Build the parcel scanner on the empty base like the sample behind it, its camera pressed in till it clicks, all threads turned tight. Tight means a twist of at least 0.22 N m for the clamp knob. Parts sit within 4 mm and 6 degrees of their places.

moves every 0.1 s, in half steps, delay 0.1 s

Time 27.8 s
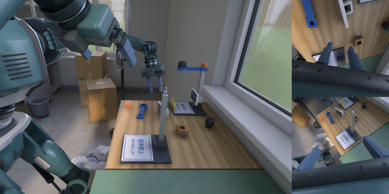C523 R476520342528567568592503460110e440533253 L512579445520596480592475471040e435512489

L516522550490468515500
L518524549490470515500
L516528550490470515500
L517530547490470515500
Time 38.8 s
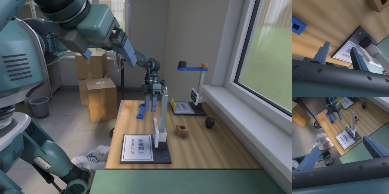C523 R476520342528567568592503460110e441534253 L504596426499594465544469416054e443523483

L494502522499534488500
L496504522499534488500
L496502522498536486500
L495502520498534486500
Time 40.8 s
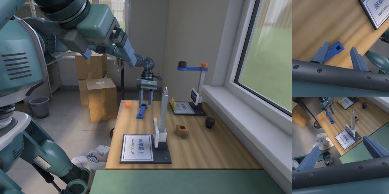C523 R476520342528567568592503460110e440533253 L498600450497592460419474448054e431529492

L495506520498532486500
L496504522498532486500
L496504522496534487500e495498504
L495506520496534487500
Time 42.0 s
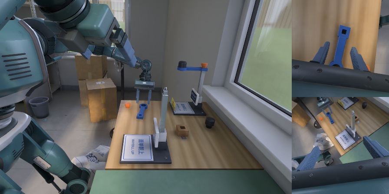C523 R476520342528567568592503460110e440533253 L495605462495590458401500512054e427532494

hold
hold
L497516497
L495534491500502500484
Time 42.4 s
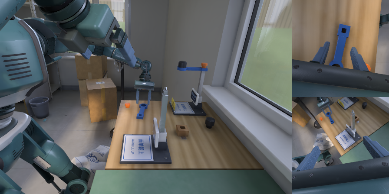C523 R476520342528567568592503460110e440533253 L494606463495590458401500512054e427533494

L493542490
L495542491
L495540491
L498532492
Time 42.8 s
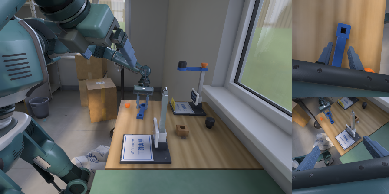C523 R476520342528567568592503460110e441533253 L493614461494590458401500513038e428536493

L499520496
hold
hold
L500498500502500499463
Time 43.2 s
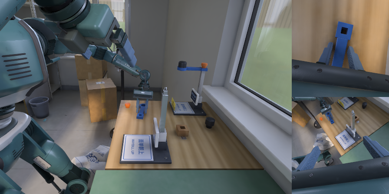C523 R476520342528567568592503460110e440533253 L493619460494590458401500513038e428538492

hold
L500500500
hold
hold
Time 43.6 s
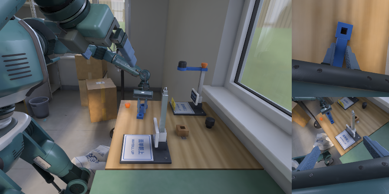C523 R476520342528567568592503460110e440533253 L493619460494591458401500513025e428538492

hold
L499476498
L501450496500498500500
L503434487502488501500
L504430476507476504500e487460514
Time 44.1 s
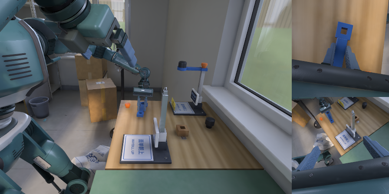C523 R476520342528567568592503460110e441533253 L493613459495591459401500513025e427535494

L505432467509470504500
L506434461509466504500
L505438459507464504500
L505440459507464504500
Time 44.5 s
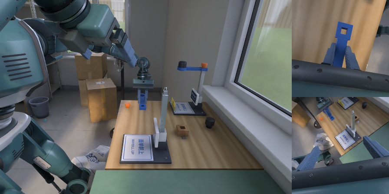C523 R476520342528567568592503460110e441533253 L494599453501593464400497491025e425528496

L506442455507464502500
L507442452506464500500
L507444452506464500500
L505444453504462501500
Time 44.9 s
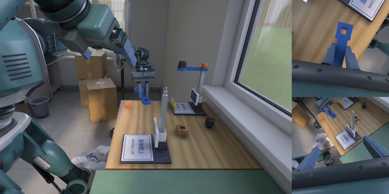C523 R476520342528567568592503460110e441533253 L496586443509595470407497464025e426523496

L505444451504462501500
L507446450504462499500
L509446450504464499500
L507448450502464499500e531470477
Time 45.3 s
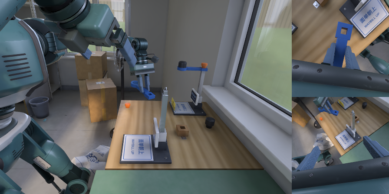C523 R476520342528567568592503460110e441533253 L497573432516596478420500439025e431519493

L506448448501462498500e530466475
L508448446501462496500e533468470
L508450446499464496500e534468466
L508450446498464494500
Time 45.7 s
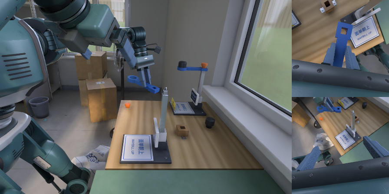C523 R476520342528567568592503460110e440533253 L499562421524596485440502420025e438512487

L508452446498464494500
L507452444498464494500
L509454443498462492500
L509456442498462492500
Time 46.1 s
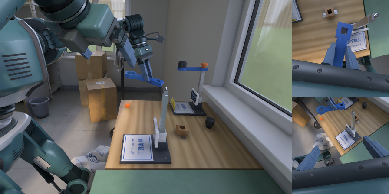C523 R476520342528567568592503460110e441533253 L501551409531595491464503407025e445505478

L508458440496464493500
L507462438495466491500
L507474442495470491500
L506486448495474491500
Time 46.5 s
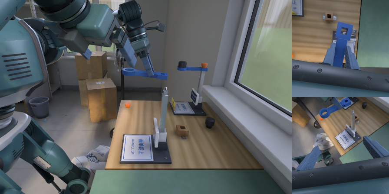C523 R476520342528567568592503460110e441533253 L503542395538592499491502400025e452497465

L504506463496484495500
L504520476
L501518489
hold
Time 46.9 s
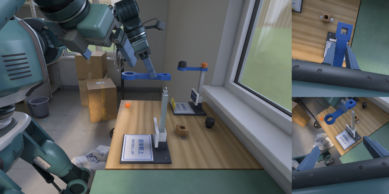C523 R476520342528567568592503460110e441533253 L504542387542591502504501400025e456496457

hold
hold
L504512499
L508524498
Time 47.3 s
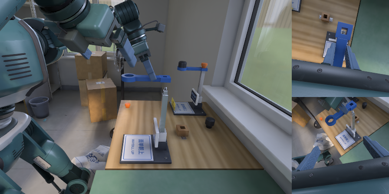C523 R476520342528567568592503460110e440533253 L504543386542591502504500400025e456497456

L508530498
L504528499e503506497
L500524500
L499520498
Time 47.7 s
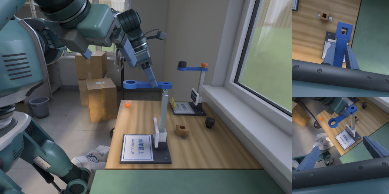C523 R476520342528567568592503460110e440533253 L505550386542591502504501400025e457499456

L498518501
L498516501499500498500
L496514501500500494500
L496512499500500492500
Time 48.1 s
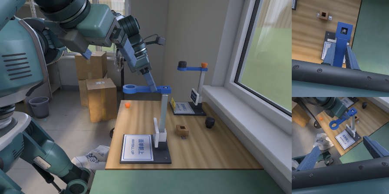C523 R476520342528567568592503460110e440533253 L505554386543590502504500400025e458500456

L496510499500500494500
L496510501500500494500
L496506501
hold
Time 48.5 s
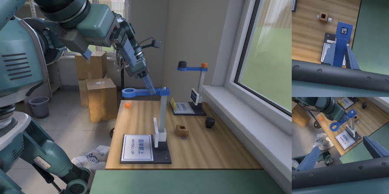C523 R476520342528567568592503460110e440533253 L504556386548587502504500400025e458501457

hold
L500500500500500500523
hold
hold
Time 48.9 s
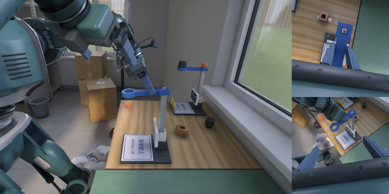C523 R476520342528567568592503460110e440533253 L504556386549587502504500400033e458501457

hold
hold
hold
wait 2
L481486499
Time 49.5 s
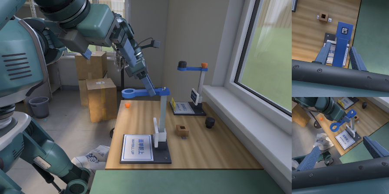C523 R476520342528567568592503460110e440533253 L504556386549587502504500400048e458501457

L465470500
L462460506
L467460516501498502500
L471470531497494505500
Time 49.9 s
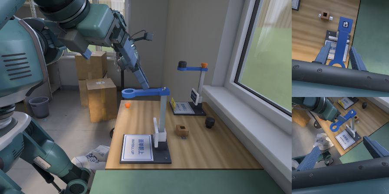C523 R476520342528567569592503460110e440533253 L497549387549587502504500400048e456498459

L472482549493488506513
L472502570490482509500e462506565
L470520587489476513500e453516578
L470532594489474513500
